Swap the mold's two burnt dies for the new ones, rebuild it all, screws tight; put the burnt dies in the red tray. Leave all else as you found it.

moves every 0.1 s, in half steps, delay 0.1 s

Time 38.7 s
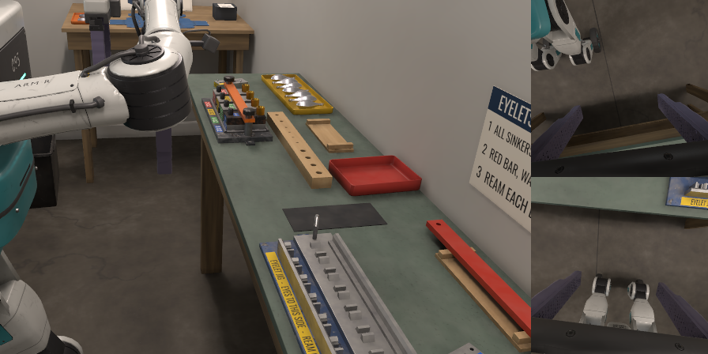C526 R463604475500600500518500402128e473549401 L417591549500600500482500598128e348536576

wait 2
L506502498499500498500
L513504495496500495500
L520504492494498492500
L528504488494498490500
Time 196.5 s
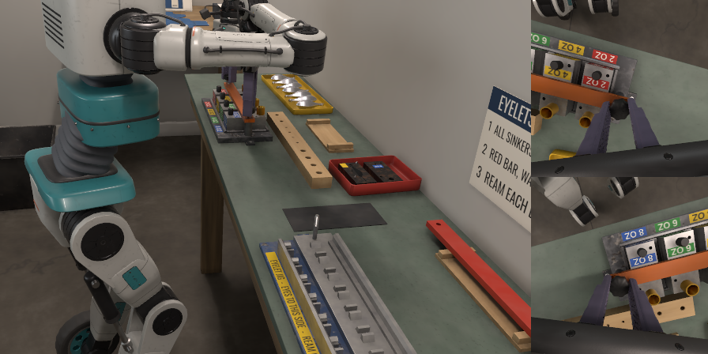C526 R499622588499600500528500596029e526563519 L481622662500600500450500586029e410550685

R503502501500608500500 L501502502500606500500
R503502501499566498500 L501502502500566500500
R503502501499522498500
R503502501500504500500
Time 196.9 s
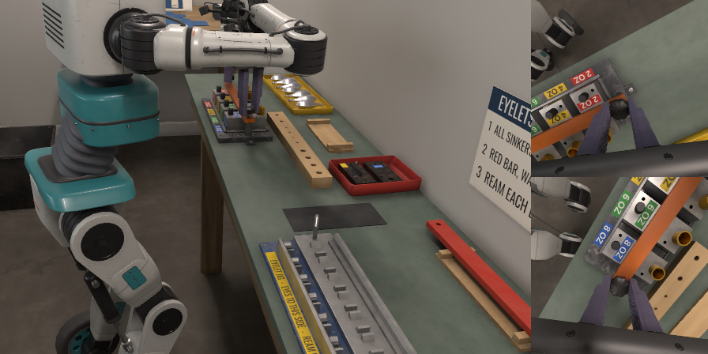C526 R499622589500600500579500562029e526563519 L481622662500600500510500600029e410552685

L502502499500500500500
R500500500
hold
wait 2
R503502501500498500510 L500502500500500500510
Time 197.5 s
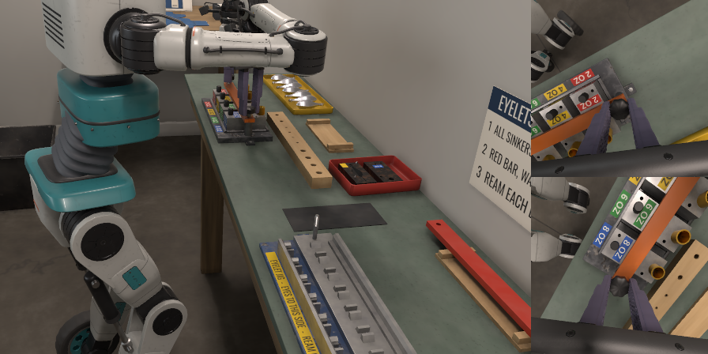C526 R499622589499600500579500561029e526563519 L481622662500600500510500600029e410552685

R503502501500490500509 L500502500500490500509
R503502501500450500500 L502502499500450500500
R502502499499406498500 L502502499500408500500
R503502501500386500500 L501502502500388500500
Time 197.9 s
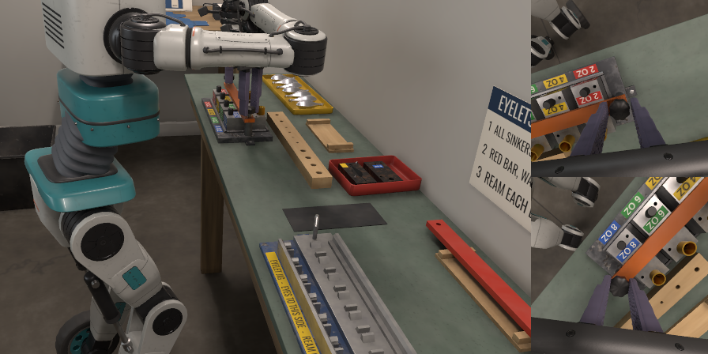C526 R499622589500600500561500580037e526563519 L481622662500600500483500599038e410552685

R500500500500382500500 L500500500500384500500e499488498
R500500500500384500500 L500498500500384500500
R500500500500384500500 L500498500500386500500
R500500500500384500500 L500500500500384500500
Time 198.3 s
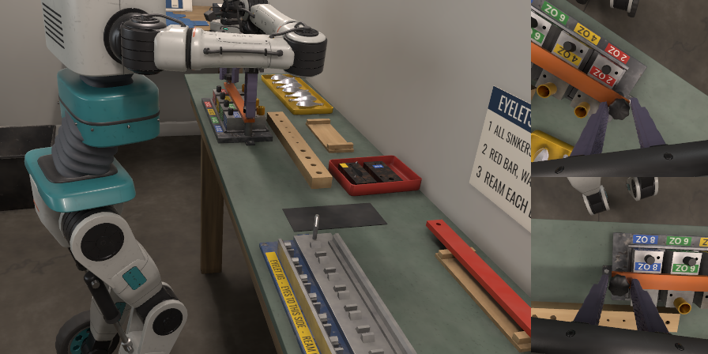C526 R499622589500600499476500597038e526564519 L481622662500600500413500550038e410550685

R500500500500384500500 L500500500500384500500
R500500500500384500500 L500500500500386500500e499488498
R500500500500384500500 L500500500500384500500
R500500500500382500500 L500500500500384500500
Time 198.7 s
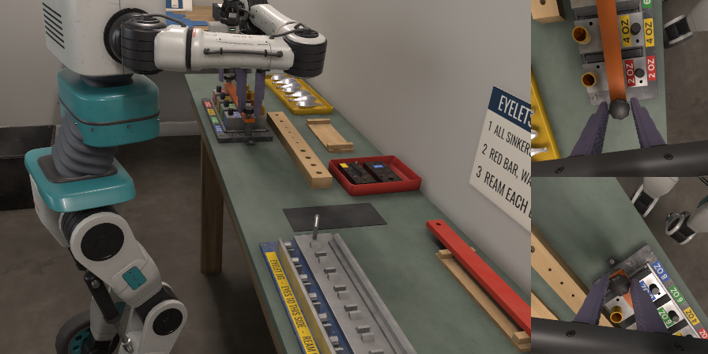C526 R499622589500600499409501542038e526564519 L481623662500600500407500464038e410549684

R500500500500382500500e501494497 L500500500500384500500
R500500500501384502500 L500500500500384500500
R500500500501384502500 L500500500500386500500e501486497
R500500500500384500500 L500500500500386500500
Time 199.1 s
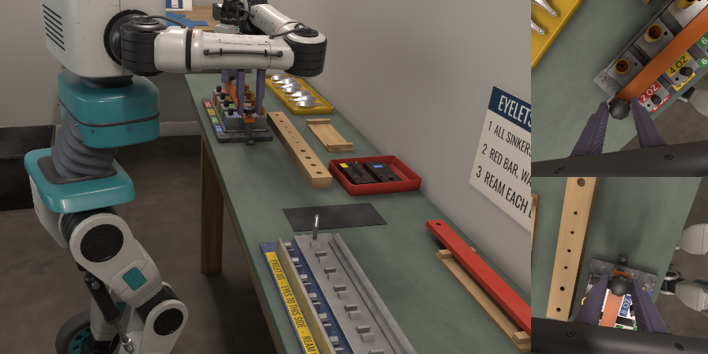C526 R499622589500600500411500455038e526564519 L481623662500600500470500405038e410548684

R500502500500384500500 L500500500502384499500
R500502500500384500500 L500502500500384500500
R502500499500384500500 L502500499500384500500
R500500500500384500500 L500500500500384500500e505488496
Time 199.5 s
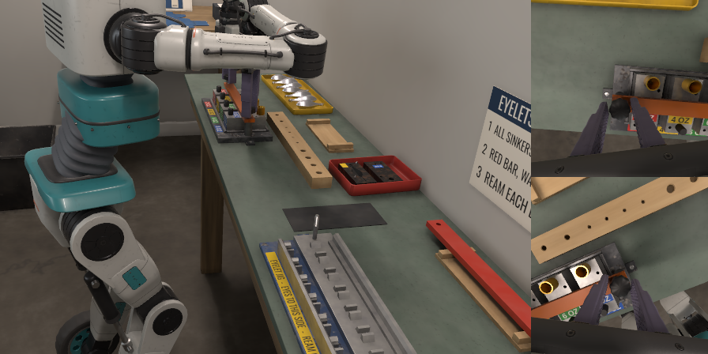C526 R499623589500600500479500402038e526564519 L482623662500600500555500416038e410546684

R500500500500384500500 L500500500500386500500
R500500500500384500500 L500500500500386500500
R500500500500384500500 L500500500500384500500e502486495
R500500500500384500500 L500500500500384500500
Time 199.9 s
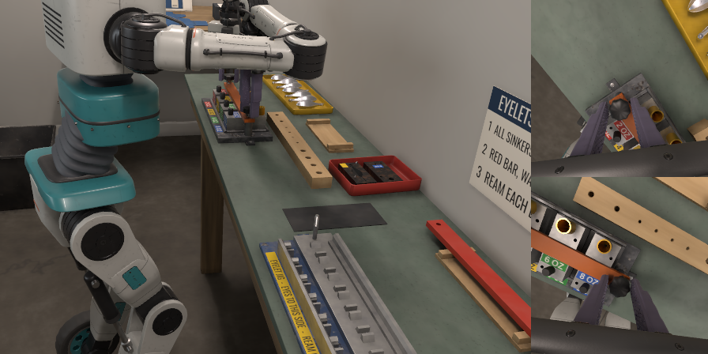C526 R499623589500600500563500423038e526565519 L481623662500600500599500489038e410544683

R500500500500384500500 L499500498500384500500
R500500500500384500500 L500500500500384500500
R500500500500392500500 L500500500500394500500e504484494
R500500500502432499500 L500500500500434500500
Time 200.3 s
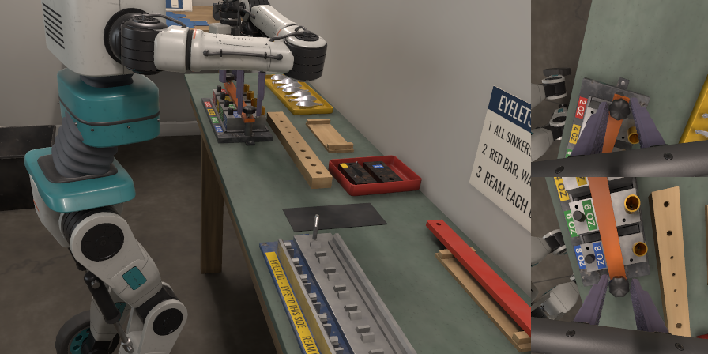C526 R499622589499600500600501500038e526566519 L482623662501600500571499570038e410541682

hold
R500500500500496500500
hold
hold
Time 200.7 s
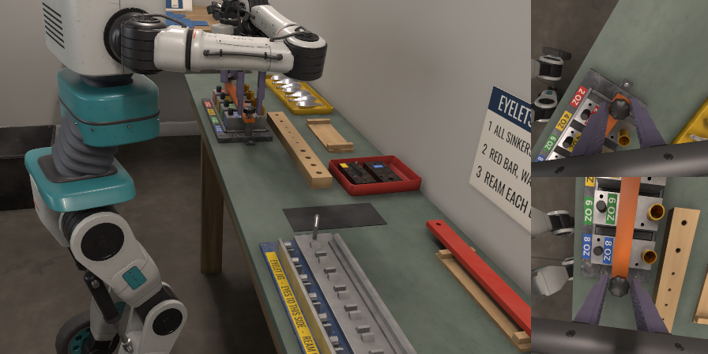C526 R499622589499600500598500520038e526566519 L481623662500600500557500582038e410539682

R500500500500502500462 L500500500500500500462
R500500500500510500500 L500500500500508500500
R500500500500552500500 L500500500500550500500
R500500500500594500500 L500500500500594500500
